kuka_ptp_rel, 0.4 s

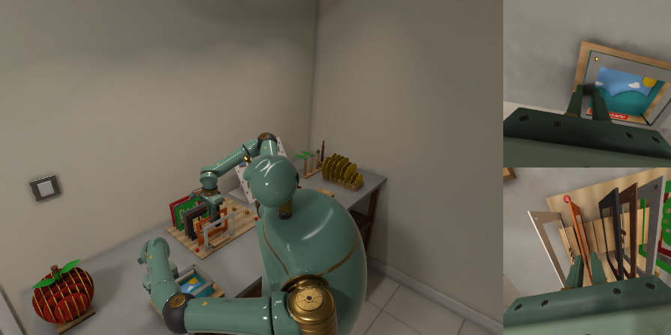R joints 37 115 -48 121 -101 75 -45, 311 -508 140, 1 -2 -100, 61 -79 2, 14. L joints 90 -11 -91 62 113 -104 53, 486 -116 79, 0 0 -100, -80 -60 0, 17. Torso joints 284. Base. Camera 258 685 952, -10 -89 -44, -99 13 -2

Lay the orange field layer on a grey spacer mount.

R: PTP_REL {A1 0.17, A2 0.10, A3 -0.22, A4 0.05, A5 0.12, A6 -0.33, A7 0.04}
R: GRIP(0.0)
L: GRIP(0.0)
